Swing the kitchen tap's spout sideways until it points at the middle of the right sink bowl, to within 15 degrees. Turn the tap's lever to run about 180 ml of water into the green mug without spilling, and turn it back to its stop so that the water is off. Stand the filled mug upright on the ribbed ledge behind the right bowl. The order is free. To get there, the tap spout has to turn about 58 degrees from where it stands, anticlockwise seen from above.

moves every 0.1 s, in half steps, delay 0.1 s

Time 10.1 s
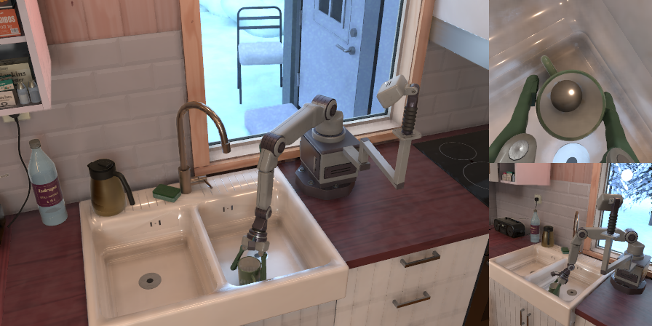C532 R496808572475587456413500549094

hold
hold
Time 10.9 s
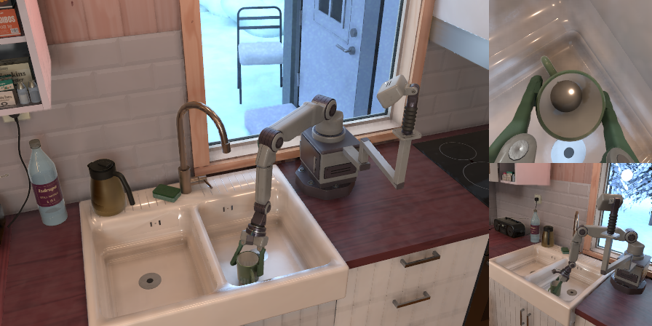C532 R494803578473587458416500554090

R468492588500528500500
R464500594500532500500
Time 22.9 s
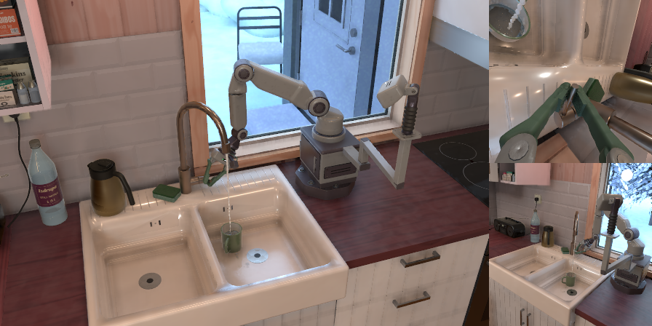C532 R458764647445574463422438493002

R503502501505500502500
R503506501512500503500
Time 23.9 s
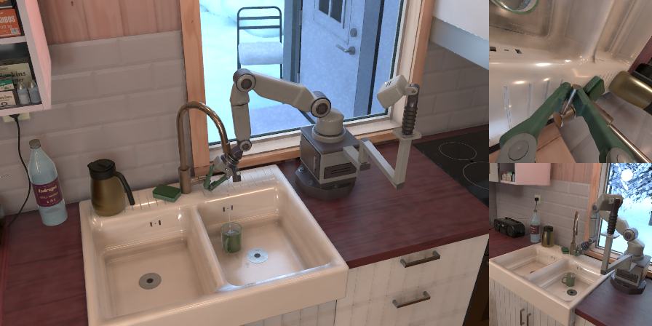C532 R458769647436576488429436472002

hold
hold
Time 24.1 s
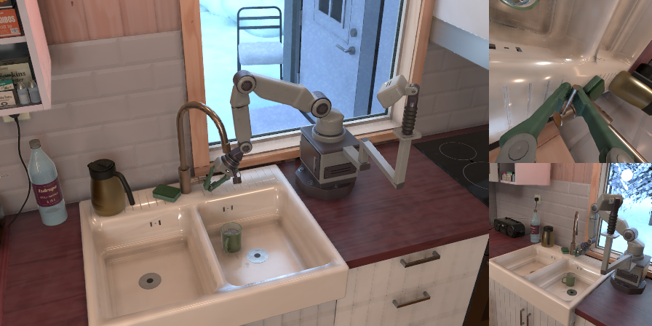C532 R458769647435575490430436470002

hold
R504506500501500497528
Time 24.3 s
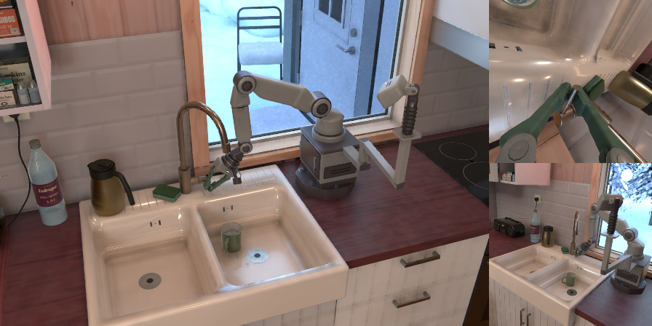C532 R458769647435575490430436470002

hold
R503506501
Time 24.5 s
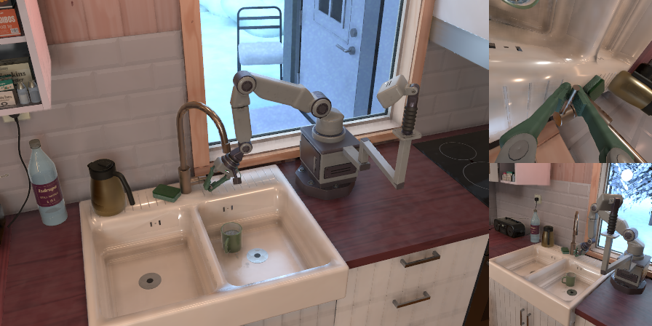C532 R459770647436576491429437470010

hold
R500498500
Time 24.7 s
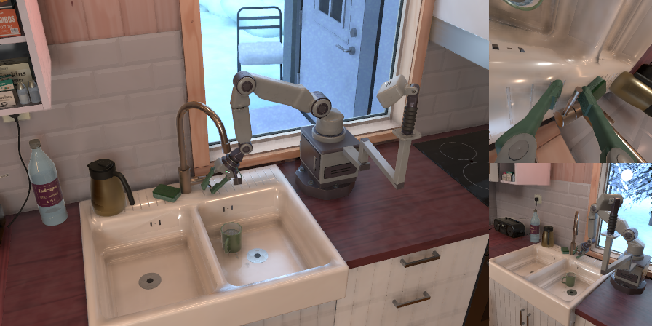C532 R459770647436576491429437470034

R507488501496500500500
R516478502491500499500
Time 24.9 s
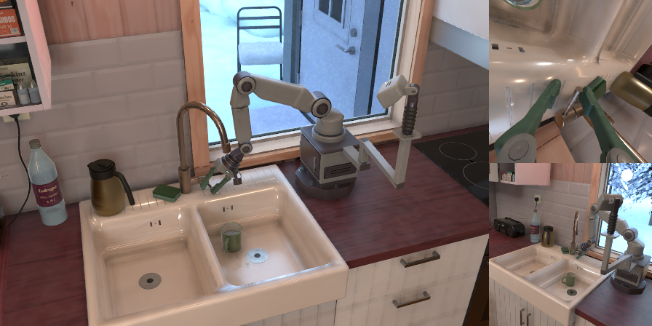C532 R459770647436576491429437470034

R530462500482504494500
R545454494474512489500
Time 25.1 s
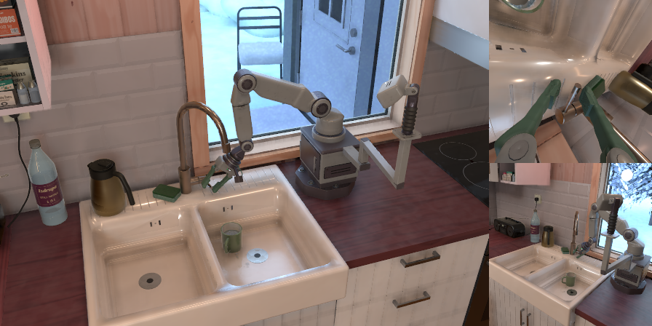C532 R461767647436576487428436473034

R547472478467524488500
R541500463464534487500
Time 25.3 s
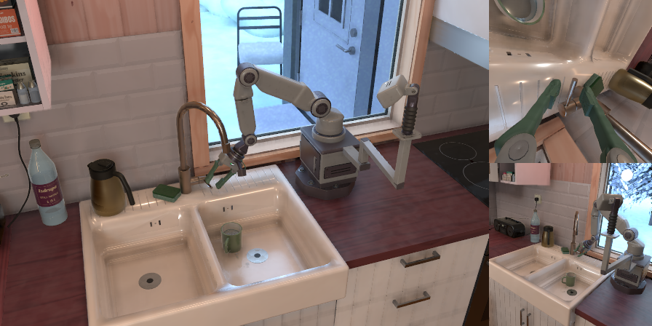C532 R466762646439577483424437485034

R537512454461538484500
R537514454462538483500
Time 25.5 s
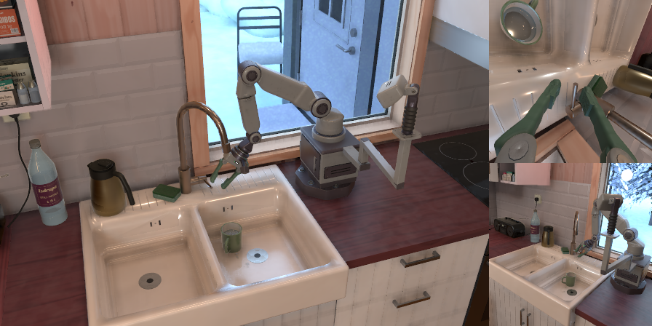C532 R471763642440578480420440504034

R539514453464540481500
R539514453464540481500
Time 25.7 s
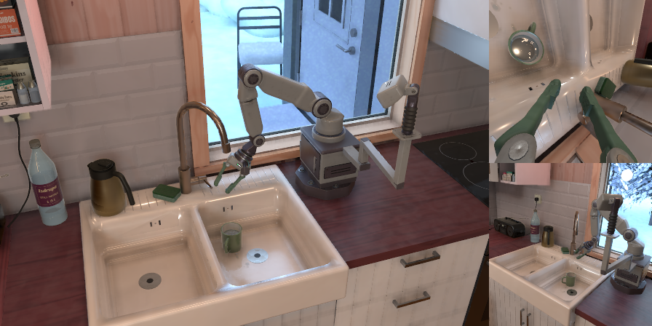C532 R476764635443579477419449528034

R537516454464540481500
R535522459465540480540
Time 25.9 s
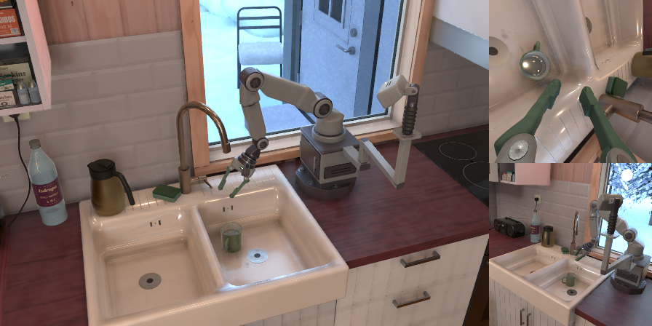C532 R479766631445580475420457542034

R531536470469542478540
R526552480472544475540
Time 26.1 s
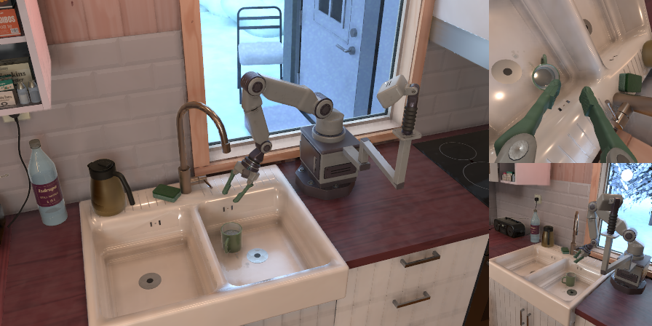C532 R482768627447580474425469558044

R520566491476542473540
R515574500478542474527
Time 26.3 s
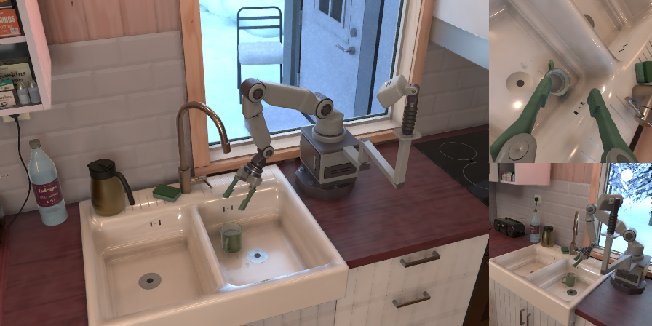C532 R485775626450583474433482572074

R510564504483536481500
R509548505489526485500
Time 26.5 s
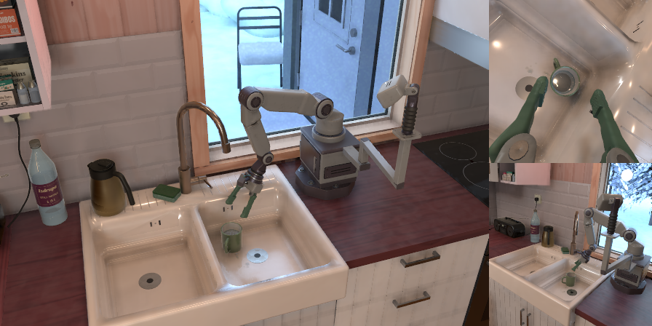C532 R487784626454585475446495584078

R505528502494514492500
R503512501498506496500
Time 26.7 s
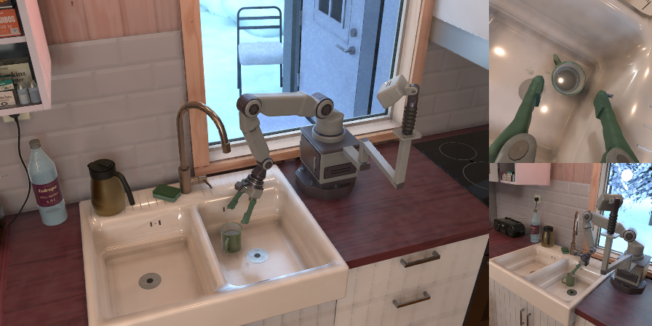C532 R487787626456586476451499587100

hold
hold
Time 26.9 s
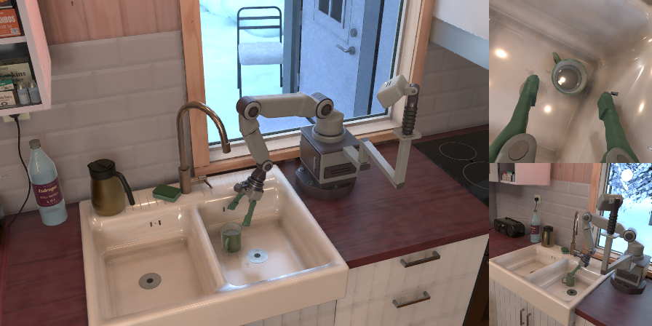C532 R487788626456587476452500588100

hold
R496508500
